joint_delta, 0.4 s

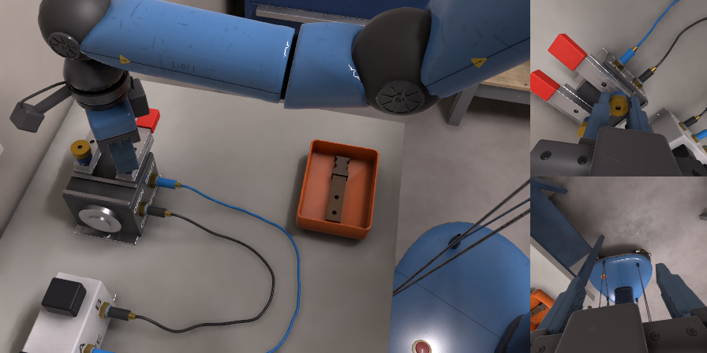R joints -19 22 92 0 -114 19, 528 -64 195, 0 0 -100, 0 -100 0, 94. L joints 26 34 61 0 -95 -146, 576 459 135, 0 0 -100, -87 50 0, 25. Torso joints 845. Base. Camera 173 690 721, 33 -45 -83, -79 -61 2

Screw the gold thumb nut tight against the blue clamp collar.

L501501499500500279515 B500500500
